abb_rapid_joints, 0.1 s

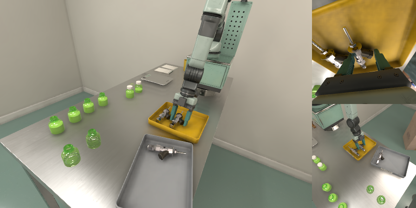R joints -11 57 -6 117 -6 -12 18, 468 3 23, 32 -3 -95, 7 100 0, 59. Camera 1015 160 439, -76 -40 -52, -50 87 7
MoveAbsJ [-11.1,56.5,-6.4,117.4,-5.7,-12.1,18.4], vmax, fine, tool0;
g_MoveTo 59.5;

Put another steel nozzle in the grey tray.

MoveAbsJ [-11.1,56.5,-6.4,117.4,-5.7,-12.2,18.4], vmax, fine, tool0;
g_MoveTo 40.5;
